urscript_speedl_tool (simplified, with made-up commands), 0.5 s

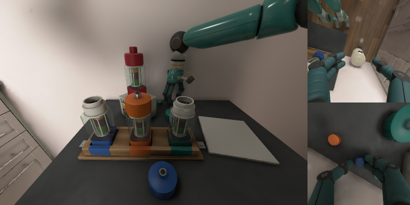R 95 234 429, 0 100 0, -79 0 -62, 27, tips 0 -22 145, 12 22 146, -12 21 147. L -344 29 57, -1 100 -8, -97 -3 -24, 65, tips 0 41 145, 12 -40 147, -12 -40 147. Base. Head -22 30. Camera 258, 0 50 87, 100 0 0

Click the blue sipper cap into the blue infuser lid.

right: speedl(in_tool([0.000, 0.000, 0.011, 0.00, 0.00, 0.00]), a=5)
right: rq_move(252)
right: set_thumb([0.000, 0.007, 0.000])
right: set_index([0.000, -0.008, 0.000])
right: set_middle([0.000, -0.011, 0.000])
left: speedl(in_tool([0.000, 0.000, 0.000, 0.00, 0.00, 0.00]), a=5)
left: rq_move(122)
left: set_thumb([0.000, 0.000, 0.000])
left: set_index([0.000, 0.000, 0.000])
left: set_middle([0.000, 0.000, 0.000])
set_base([0.000, 0.000, 0.000])
set_head([0.00, 0.00])
